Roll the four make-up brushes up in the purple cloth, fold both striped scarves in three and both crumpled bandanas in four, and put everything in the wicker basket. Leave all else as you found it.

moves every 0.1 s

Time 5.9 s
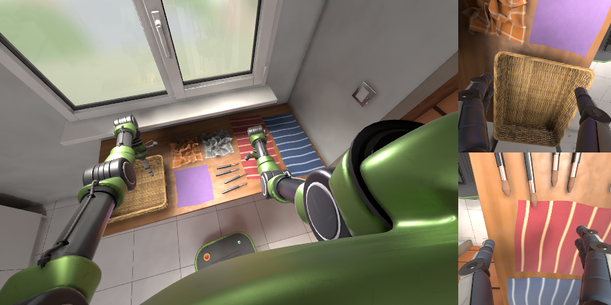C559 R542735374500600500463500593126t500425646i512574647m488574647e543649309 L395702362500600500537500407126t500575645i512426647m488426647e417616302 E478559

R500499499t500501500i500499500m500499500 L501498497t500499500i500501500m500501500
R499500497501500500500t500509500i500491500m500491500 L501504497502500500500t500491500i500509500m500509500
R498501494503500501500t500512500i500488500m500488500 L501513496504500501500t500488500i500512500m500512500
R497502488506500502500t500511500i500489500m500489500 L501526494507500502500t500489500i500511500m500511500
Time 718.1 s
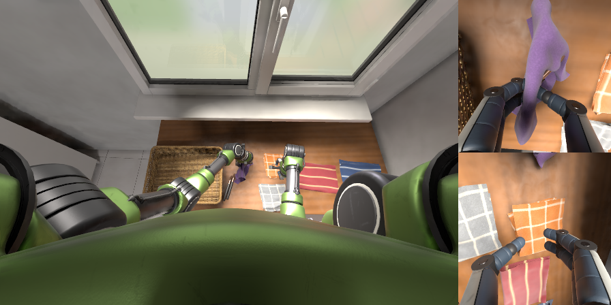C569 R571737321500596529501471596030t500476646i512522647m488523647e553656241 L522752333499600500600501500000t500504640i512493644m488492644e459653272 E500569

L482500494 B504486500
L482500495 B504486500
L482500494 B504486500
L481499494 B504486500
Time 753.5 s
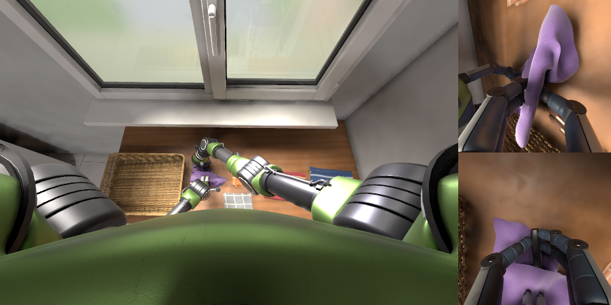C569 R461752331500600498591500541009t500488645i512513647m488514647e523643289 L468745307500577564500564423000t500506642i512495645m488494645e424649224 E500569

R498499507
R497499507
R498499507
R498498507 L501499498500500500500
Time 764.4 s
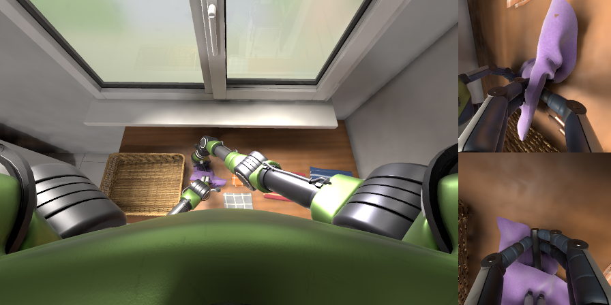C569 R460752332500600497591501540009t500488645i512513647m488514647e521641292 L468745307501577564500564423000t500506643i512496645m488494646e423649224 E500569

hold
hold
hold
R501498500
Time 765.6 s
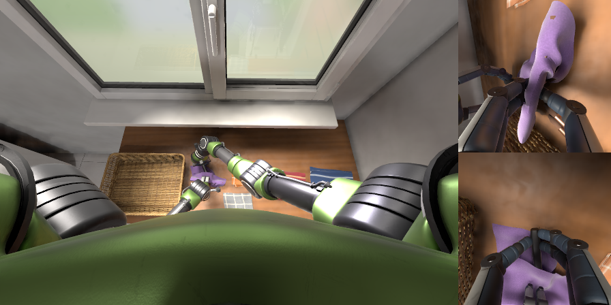C569 R460748332500600499592500540009t500488645i512513647m488514647e525645286 L468745306500577564500564423000t500506642i512496645m488494646e423649224 E500569

R501494498
hold
hold
hold
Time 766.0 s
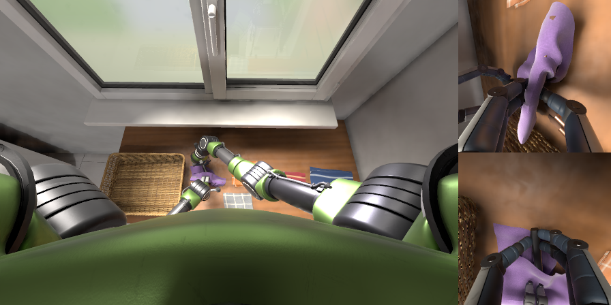C569 R461747332500600499592500540008t500488645i512513647m488514647e526646285 L468745306500577564500564423000t500506642i512496645m488494646e423649224 E500569

hold
hold
hold
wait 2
R501499499
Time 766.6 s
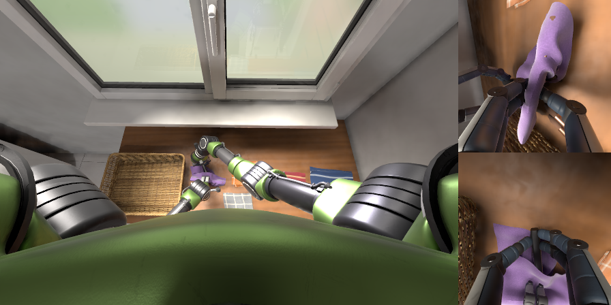C569 R461747332500600499592500540008t500488645i512513647m488514647e526646285 L468745306500577564500564423000t500506642i512496645m488494646e423649224 E500569

hold
hold
hold
hold
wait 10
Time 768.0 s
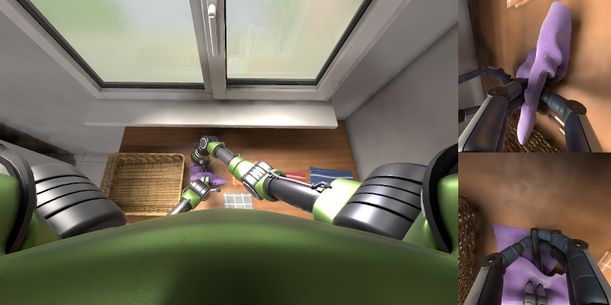C569 R461747332500600499592500540008t500488645i512513647m488514647e526646285 L468745306500577564500564423000t500506642i512496645m488494646e423649224 E500569

hold
hold
hold
hold
hold
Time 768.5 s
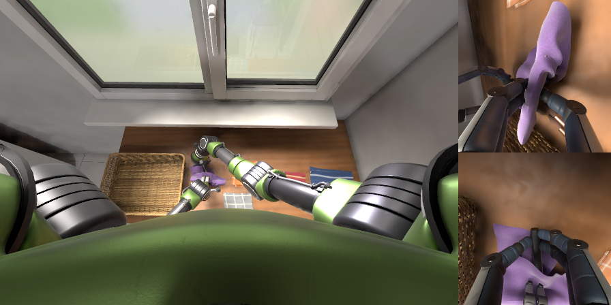C569 R461747332500600499592500540008t500488645i512513647m488514647e526646285 L468745306500577564500564423000t500506642i512496645m488494646e423649224 E500569

hold
hold
hold
hold
hold
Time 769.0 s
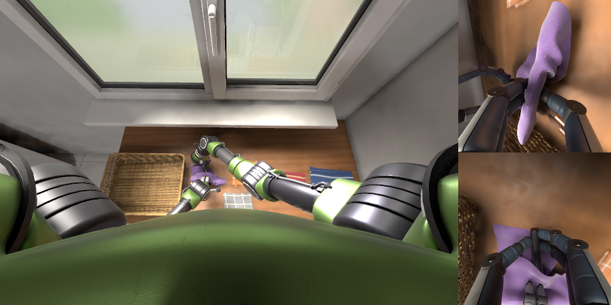C569 R461747332500600499592500540008t500488645i512513647m488514647e526646285 L468745306500577564500564423000t500506642i512496645m488494646e423649224 E500569

hold
hold
hold
hold
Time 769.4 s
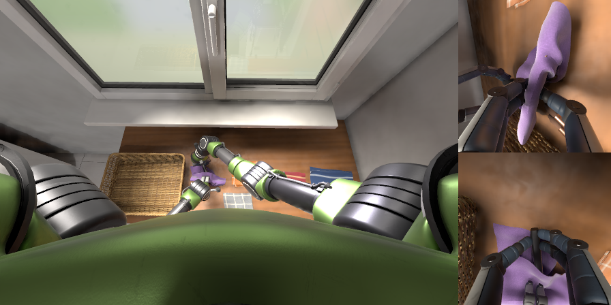C569 R461747332500600499592500540008t500488645i512513647m488514647e526646285 L468745306500577564500564423000t500506642i512496645m488494646e423649224 E500569

hold
hold
hold
hold
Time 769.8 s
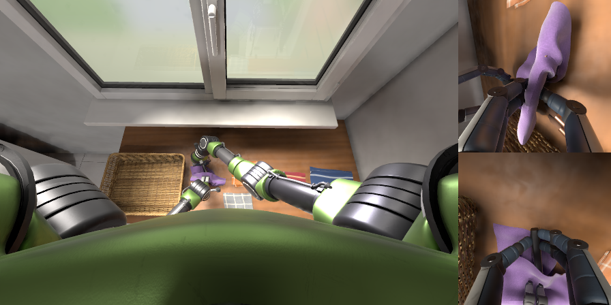C569 R461747332500600499592500540008t500488645i512513647m488514647e526646285 L468745306500577564500564423000t500506642i512496645m488494646e423649224 E500569

hold
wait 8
R500499500 L501500498
R500499501 L501500497
R499499502 L501500496
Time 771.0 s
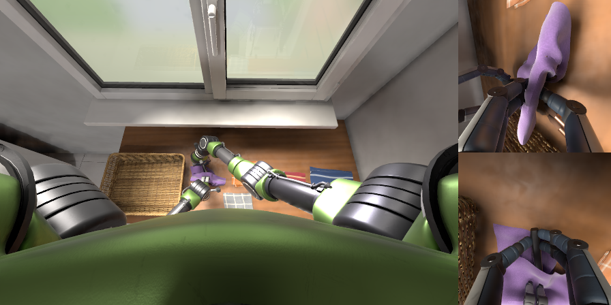C569 R460747332500600499592500540008t500488645i512513647m488514647e526646285 L468745306500577564500564423000t500506642i512496645m488494646e423649224 E500569

R499499502 L502499496
R499499502 L502499496
R500498502 L502499496
R500498503 L502499496
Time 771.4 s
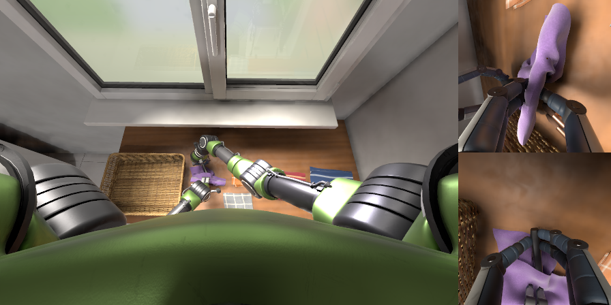C569 R460747333500600499592500540008t500488645i512513647m488514647e525645286 L469745305500577564500564423000t500506642i512496645m488494646e422649224 E500569

R500498502 L502499496
R499499503 L502500496
R499499502 L502500496
R499499502 L502500496
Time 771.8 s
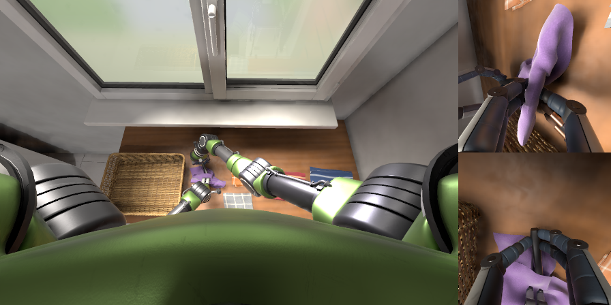C569 R460747334500600499592500540008t500488645i512513647m488514647e524644288 L469745304500577564500564423000t500506642i512496645m488494646e421649224 E500569

R499499502 L503499495
R500499502
R500498502 L502499496
R499498503
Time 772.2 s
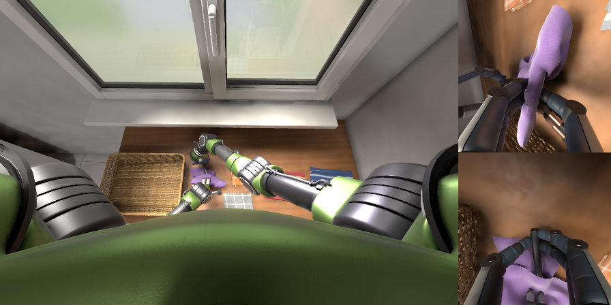C569 R460747334500600499592500540008t500488645i512513647m488514647e524643288 L470745303500576564500564424000t500506642i512496645m488495646e420648225 E500569

hold
hold
hold
hold
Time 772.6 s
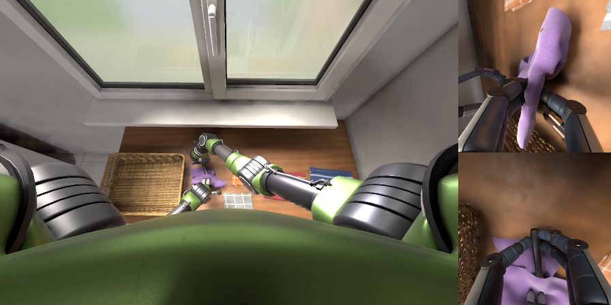C569 R459747335500600499592500540008t500488645i512513647m488514647e523643289 L470745303500576565500565424000t500506642i512495646m488495646e420648225 E500569

hold
hold
hold
hold
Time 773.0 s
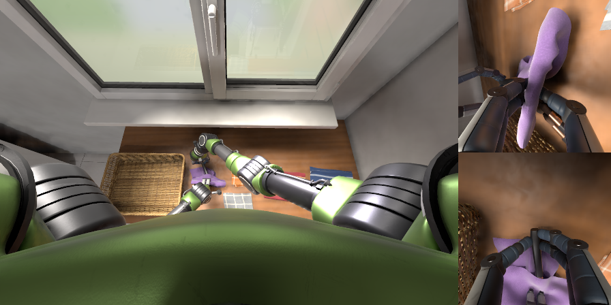C569 R459747335500600498592500540008t500488645i512513647m488514647e523643289 L470745303500576565500565424000t500506642i512495646m488495646e420648225 E500569

hold
hold
hold
hold
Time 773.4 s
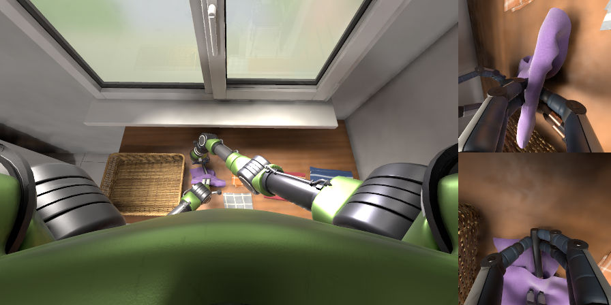C569 R459747335500600498592500540008t500488645i512513647m488514647e523643289 L470745303500576565500565424000t500506642i512495646m488495646e420648225 E500569

hold
hold
hold
hold
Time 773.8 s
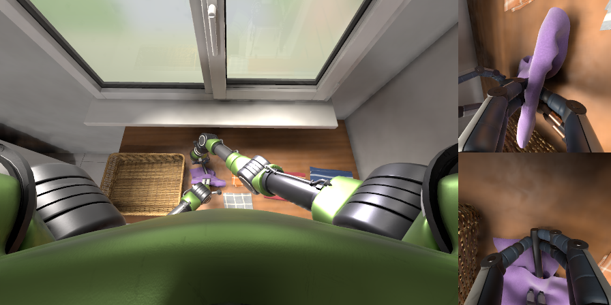C569 R459747335500600499592500540008t500488645i512513647m488514647e523643289 L470745303500576565500565424000t500506642i512495646m488495646e420648225 E500569

hold
hold
R500498501
hold
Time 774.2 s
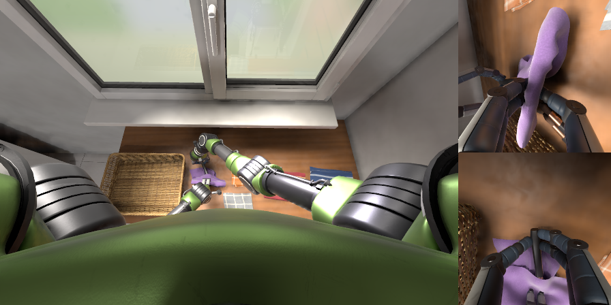C569 R459747335500600499592500540008t500488645i512513647m488514647e523643289 L470745303500576565500565424000t500506642i512495646m488495646e420648225 E500569

hold
hold
hold
hold
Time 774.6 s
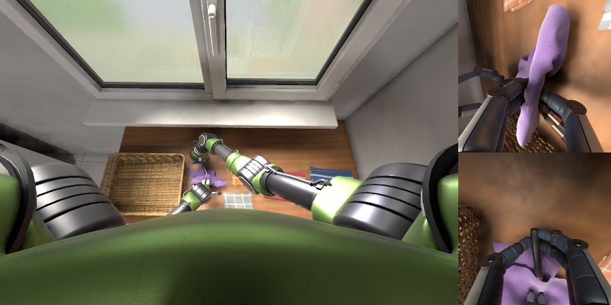C569 R459746335500600499592500540008t500488645i512513647m488514647e523643289 L470745303500577564500564423000t500506642i512495645m488495646e419648225 E500569

hold
hold
hold
Lt500485492i500514493m500515493
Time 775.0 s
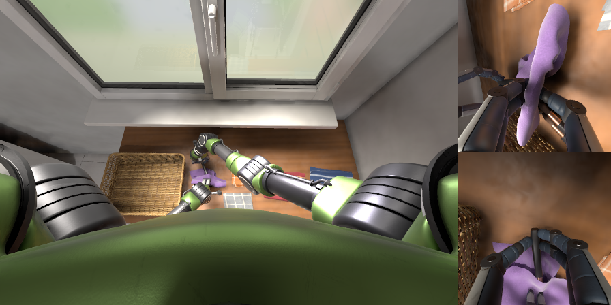C569 R459746335500600499592500540008t500488645i512513647m488514647e523643289 L470745303500577564500564423000t500506642i512495645m488495646e419648225 E500569

Lt500491496i500510496m500511496
Lt500494498i500507497m500508497
hold
hold
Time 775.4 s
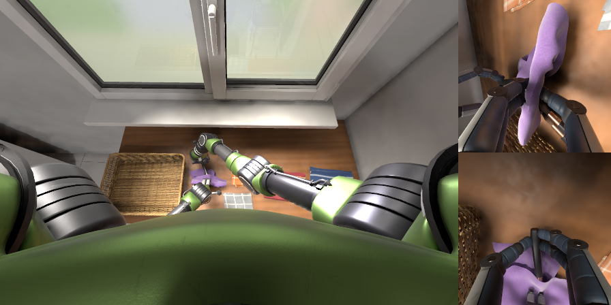C569 R459746335500600499592500540008t500488645i512513647m488514647e523643289 L470745303500577564500564423000t500507643i512495646m488494646e419648225 E500569

Lt500492497i500508497m500509496
Lt500492496i500508496
Lt500491496i500509496m500510495
hold
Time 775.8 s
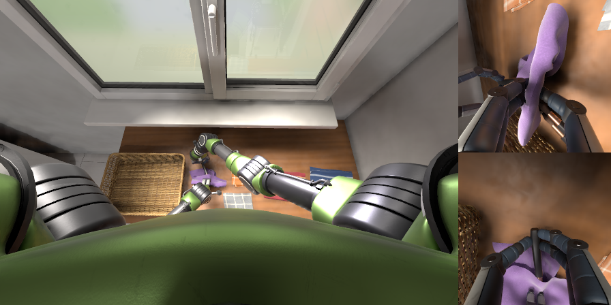C569 R459746335500600499592500540008t500488645i512513647m488514647e523643289 L470745303500577564500564423000t500507643i512495646m488494646e419648225 E500569

Lt500490495i500510495m500511495
hold
Lt500489495
Li500511495m500512495
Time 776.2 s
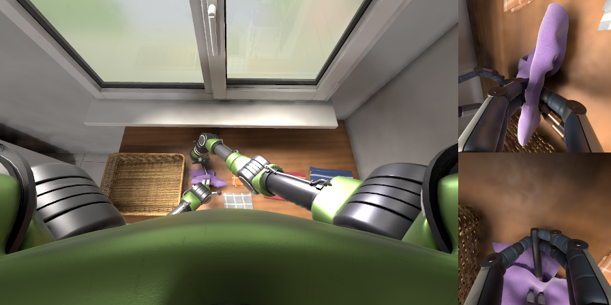C569 R459746335500600499592500540008t500488645i512513647m488514647e523643289 L470745303500577564500564423000t500506643i512495646m488495646e419648225 E500569

Lt500488494m500512494
Li500512494
hold
L501500499
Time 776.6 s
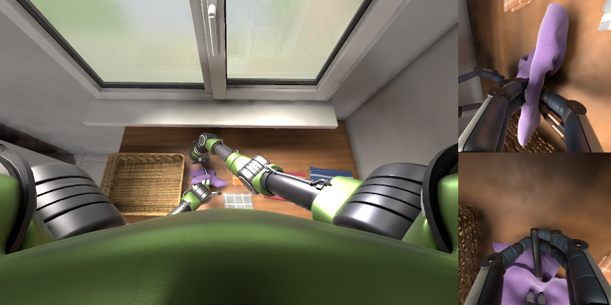C569 R459746335500600499592500540008t500488645i512513647m488514647e523643289 L470745303500577564500564423000t500506643i512495646m488495646e419648225 E500569

L501500498
R501499500 L502500497
L502499496
L502499496
